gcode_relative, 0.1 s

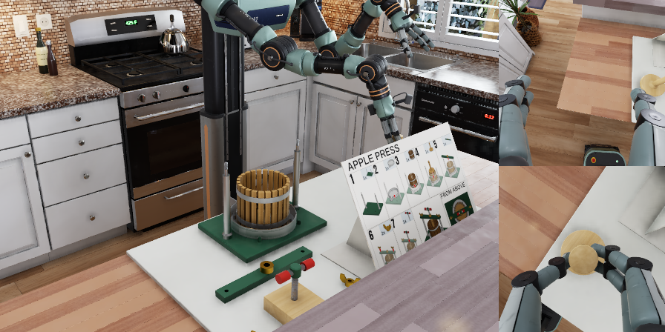R 726 -86 162, 33 19 -92, 49 -87 0, 18, tips 0 -17 145, 12 19 146, -12 17 146. L 597 262 365, 67 3 -74, 1 -100 -3, 126, tips 0 75 145, 12 -74 147, -12 -74 147. Base. Camera 1406 -1453 746, -62 66 -42, 73 69 0

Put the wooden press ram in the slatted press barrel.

T1 G91 G1 X-0.1 Y0.0 Z14.3 A0.0 B0.0 C0.0 S3.3
